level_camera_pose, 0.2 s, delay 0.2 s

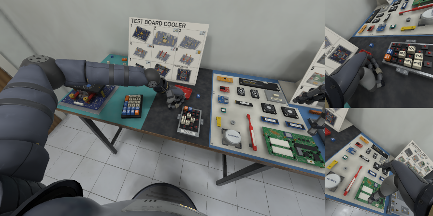R 420 297 212, 0 100 1, 32 -1 95, 96, tips 15 -12 123, 21 106 124, 4 106 125, -13 107 122, -28 104 102. L 71 488 394, 9 98 -16, -85 0 -52, 8, tips 17 -30 107, 18 -62 108, 6 -44 74, -9 -40 66, -21 -39 59. Base. Camera 1335, 0 78 62, 100 0 0
R605574303500600501532499595096t500500500i500500500m500500500r500500500l500500500 L518622348509598484415500448008t500500500i500500500m500500500r500500500l500500500 B500500500

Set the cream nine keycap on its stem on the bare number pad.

L518622348509598485415500448004t501499498i501504498m500500499
